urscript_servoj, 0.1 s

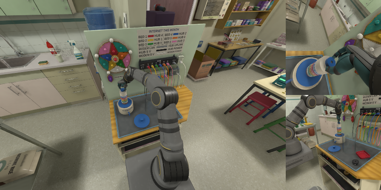R joints 15 40 29 69 6 44 -40, 627 106 260, 1 1 -100, 76 65 2, 18, tips 12 20 105, 13 64 105, 5 37 57. Torso joints 569. Base. Head -18 44. Camera 18 133 765, 68 -22 -69, -31 -95 0
servoj([0.2580, 0.6986, 0.5035, 1.1964, 0.0978, 0.7665, -0.7033])
rq_move(200)
set_thumb([0.012, 0.020, 0.105])
set_index([0.013, 0.064, 0.105])
set_middle([0.005, 0.037, 0.057])
set_torso([0.569])
set_base([0.000, 0.000, 0.0000])
set_head([-0.3146, 0.7678])

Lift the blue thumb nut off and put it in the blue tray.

servoj([-0.1166, 0.5289, 0.0762, 1.3696, -0.1187, 0.5623, 0.1415])
rq_move(168)
set_thumb([0.012, 0.012, 0.105])
set_index([0.013, 0.069, 0.106])
set_middle([0.005, 0.037, 0.060])
set_base([0.000, 0.000, -0.0003])
set_head([-0.3127, 0.7682])
